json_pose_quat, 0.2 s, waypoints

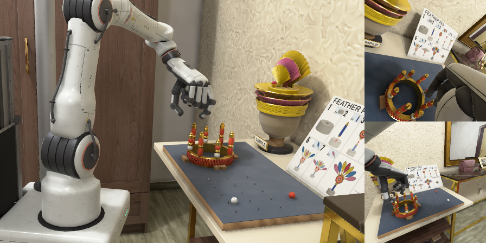R 348 392 170, -1 -11 -99, 92 -39 4, 36, tips 19 27 165, 21 107 167, 9 62 106, -14 57 94, -30 55 84. Camera 378 -963 527, -4 96 -27, 100 6 6
{"arm": {"position": [0.348, 0.392, 0.170], "rotation": [0.043, 0.834, 0.549, -0.033], "gripper": 0.036, "thumb": [0.019, 0.027, 0.165], "index": [0.021, 0.107, 0.167], "middle": [0.009, 0.062, 0.106], "ring": [-0.014, 0.057, 0.094], "little": [-0.030, 0.055, 0.084]}}

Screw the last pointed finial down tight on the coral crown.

{"arm": {"position": [0.340, 0.384, 0.184], "rotation": [0.072, 0.792, 0.604, -0.057], "thumb": [0.020, 0.026, 0.165], "middle": [0.009, 0.062, 0.105]}}
